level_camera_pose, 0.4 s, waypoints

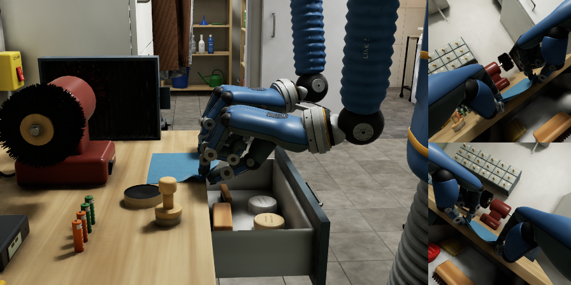R -13 342 1088, -60 78 -19, -74 -63 -24, 0, tips 28 62 196, 31 89 199, 11 72 101, -19 69 90. L -6 342 924, -62 78 13, 76 63 -16, 0, tips 28 -63 196, 30 -88 198, 11 -72 101, -19 -69 90. Camera 1241, 0 29 96, 100 0 0
R497586522440578481426437476000t500500500i500500500m500500500r500500500 L499585481438578513576563484000t500500500i500500500m500500500r500500500

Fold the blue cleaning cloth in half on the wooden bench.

R496582522441578481425438476000t499504499i500496498m500499500 L498582481439578513577562484000t500495499i501506498
